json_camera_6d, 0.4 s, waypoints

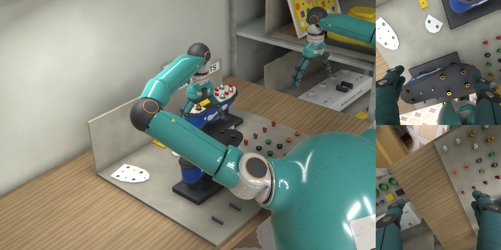R 462 -174 1962, 5 86 50, -92 24 -31, 126, tips 0 -75 146, 12 74 147, -12 74 147. L 45 -15 1744, 5 86 50, 92 -24 31, 126, tips 0 75 145, 12 -74 147, -12 -74 147. Base. Camera 1076, -5 -86 -50
{"right": {"position": [0.462, -0.174, 1.962], "rotation": [0.385, 0.448, -0.807, -0.922, 0.235, -0.309], "gripper": 0.126, "thumb": [0.000, -0.075, 0.146], "index": [0.012, 0.074, 0.147], "middle": [-0.012, 0.074, 0.147]}, "left": {"position": [0.045, -0.015, 1.744], "rotation": [-0.385, -0.447, 0.807, 0.922, -0.235, 0.309], "gripper": 0.126, "thumb": [0.000, 0.075, 0.145], "index": [0.012, -0.074, 0.147], "middle": [-0.012, -0.074, 0.147]}, "base": [0.000, 0.000, 0.000]}

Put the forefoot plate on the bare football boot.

{"right": {"position": [0.462, -0.174, 1.962], "rotation": [0.385, 0.448, -0.807, -0.922, 0.235, -0.309], "gripper": 0.126, "thumb": [0.000, -0.075, 0.146], "index": [0.012, 0.074, 0.147], "middle": [-0.012, 0.074, 0.147]}, "left": {"position": [0.028, -0.009, 1.746], "rotation": [-0.424, -0.437, 0.793, 0.904, -0.254, 0.344], "gripper": 0.111, "thumb": [0.000, 0.063, 0.145], "index": [0.012, -0.062, 0.147], "middle": [-0.012, -0.062, 0.147]}, "base": [0.000, 0.000, 0.000]}
